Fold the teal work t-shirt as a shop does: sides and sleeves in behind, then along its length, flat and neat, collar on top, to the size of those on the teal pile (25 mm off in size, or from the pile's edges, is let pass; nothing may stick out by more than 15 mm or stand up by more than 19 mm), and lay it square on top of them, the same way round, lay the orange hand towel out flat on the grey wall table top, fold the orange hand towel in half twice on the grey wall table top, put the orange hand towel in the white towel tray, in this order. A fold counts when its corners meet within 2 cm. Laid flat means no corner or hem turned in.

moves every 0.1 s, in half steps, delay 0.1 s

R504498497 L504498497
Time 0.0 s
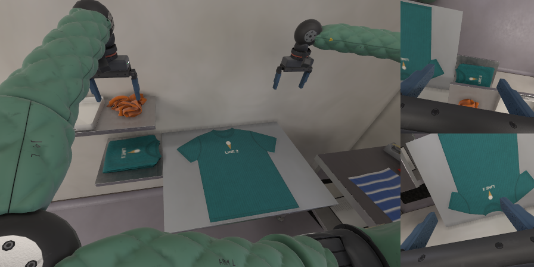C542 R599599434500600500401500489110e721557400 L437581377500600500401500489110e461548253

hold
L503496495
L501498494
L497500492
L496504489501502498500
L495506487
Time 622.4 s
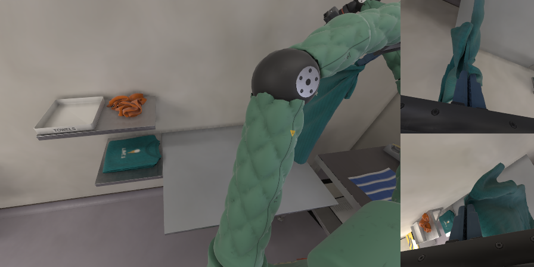C542 R640564495453578542583555491003e702593375 L647564415494585553404510474003e539540326

hold
hold
hold
hold
hold
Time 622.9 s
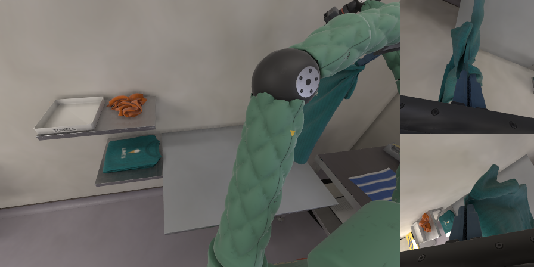C542 R640564495453578542583555491003e702593375 L647564415494585553404510474003e539540326

hold
hold
hold
hold
hold
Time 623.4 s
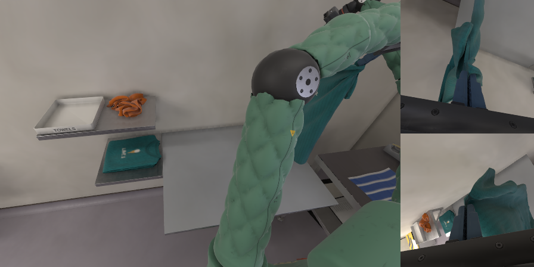C542 R640564495453578542583555491003e702593375 L647564415494585553404510474003e539540326

hold
hold
hold
hold
hold
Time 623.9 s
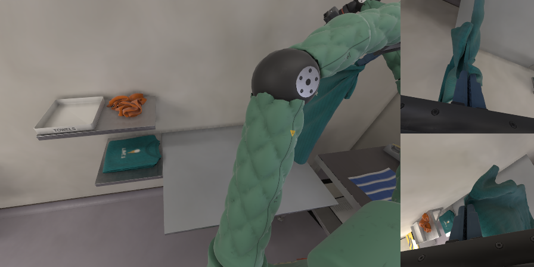C542 R640564495453578542583555491003e702593375 L647564415494585553404510474003e539540326

hold
hold
hold
hold
hold
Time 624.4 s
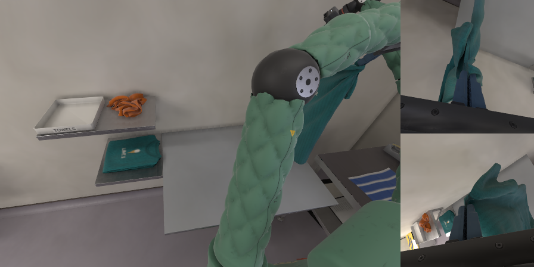C542 R640564495453578542583555491003e702593375 L647564415494585553404510474003e539540326

hold
hold
hold
hold
hold
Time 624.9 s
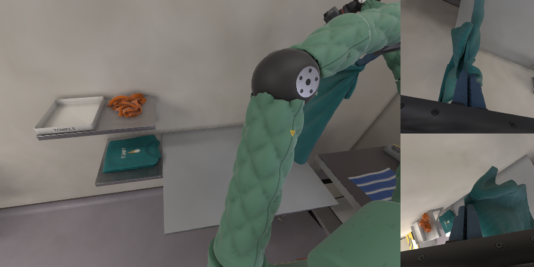C542 R640564495453578542583555491003e702593375 L647564415494585553404510474003e539540326

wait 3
R506502496 L506504496
R517512497 L516512494
R525526499 L527524495
R529538498 L529536494
R525554499 L526556492e525520523
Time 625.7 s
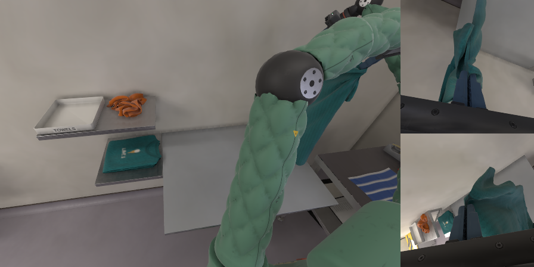C542 R645570496453578542583555491003e707597374 L653569414494585553404510474003e543542328

R511566496 L512568488e512516521
R480566495501498498500 L482566487498500499500e487512523
R453554491500498496500 L453554487496500498500e462508524
R427542490500500496500 L432544485495500497500e448504522
R421538489500500496500 L423538486e443504517
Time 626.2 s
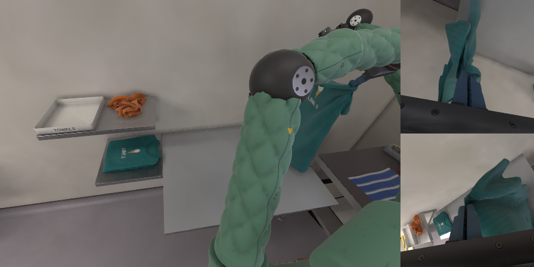C542 R639586495455579542584553491003e713605374 L647586412495585552404510474003e533541329

R426536487 L427536485496500500500e448506517
R433540488499498497500 L432542485496500500500e449510520
R436544490499498497500 L437546488494500499500e448512522
R434550491497498496500 L434550489491500500500e446516525
R434548489496498498500 L434550489491500500500e448518526
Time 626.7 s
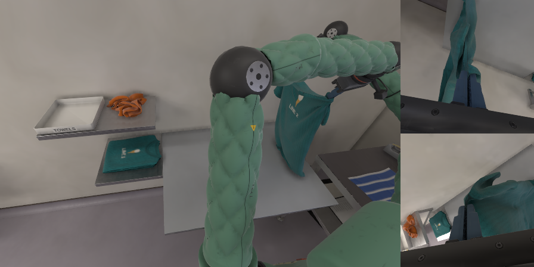C542 R621598493457581540586550491003e710608378 L629598410495588548404509474003e516541330

R433548488495498497500 L434550489492500498500e449518524
R433550488 L433552486492500498500e450518523
R434548489497498496500 L433550486494498499500
R437550488 L437550488494498499500
R437548488496498498500 L439550489494500499500
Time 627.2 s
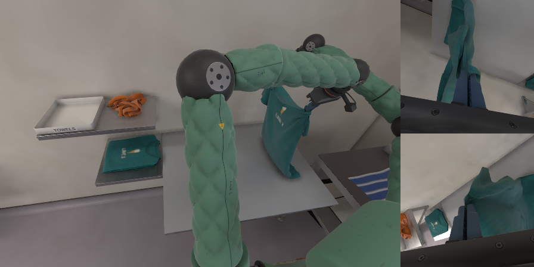C542 R604612491458583537587548491003e705611382 L612612408496591542404508473003e500543332

R434552489496498498500e466516526 L436554490494500499500e450524521
R434552489 L436554490494500499500e453522515
R435552487499498497500 L434552489
R435550487497498496500 L437552488496500500500
R434550489 L436552490494500499500
